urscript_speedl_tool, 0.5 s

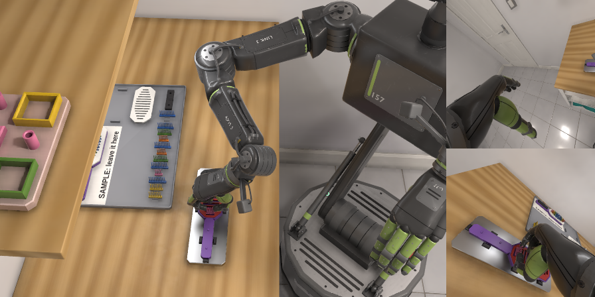R -44 1050 629, 0 100 0, -99 0 10, 4, tips 17 33 106, 18 60 107, 7 44 70, -10 41 62, -21 39 56. L 278 736 392, 0 100 0, 70 0 71, 96, tips 15 12 123, 21 -106 124, 4 -106 125, -13 -107 122, -28 -104 102. Base. Camera 1087, -1 79 61, 100 1 0

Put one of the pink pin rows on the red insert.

speedl(in_tool([0.000, -0.001, 0.014, 0.00, 0.00, 0.00]), a=5) # right
rq_move(251) # right
set_thumb([0.000, 0.000, 0.000]) # right
set_index([0.000, 0.000, 0.000]) # right
set_middle([0.000, 0.000, 0.000]) # right
set_ring([0.000, 0.000, 0.000]) # right
set_little([0.000, 0.000, 0.000]) # right
speedl(in_tool([0.000, 0.000, 0.000, 0.00, 0.00, 0.00]), a=5) # left
rq_move(0) # left
set_thumb([0.000, 0.000, 0.000]) # left
set_index([0.000, 0.000, 0.000]) # left
set_middle([0.000, 0.000, 0.000]) # left
set_ring([0.000, 0.000, 0.000]) # left
set_little([0.000, 0.000, 0.000]) # left
set_base([0.000, 0.000, 0.000])
